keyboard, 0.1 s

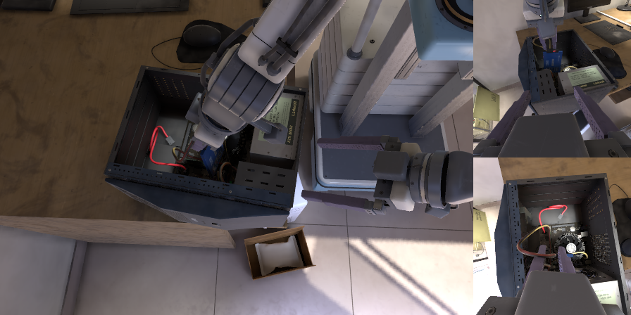R -90 519 226, -35 93 15, 38 -1 92, 22. L 103 487 155, -76 58 28, 35 0 94, 80. Camera 728, -5 94 34, 100 5 0

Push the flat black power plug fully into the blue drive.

R> d8 f1 s3 x22 L> a5 f3 w3
